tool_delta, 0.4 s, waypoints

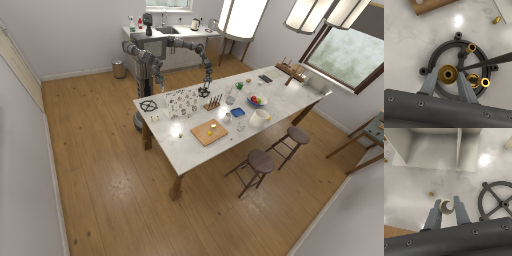R -157 1122 1567, 42 85 -31, -60 0 -80, 25. L 399 1222 1858, -1 86 -52, -100 0 2, 39. Base. Camera 1303, 12 74 66, 99 -16 0

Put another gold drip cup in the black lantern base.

R500500500500500500476 L476500540500500500461
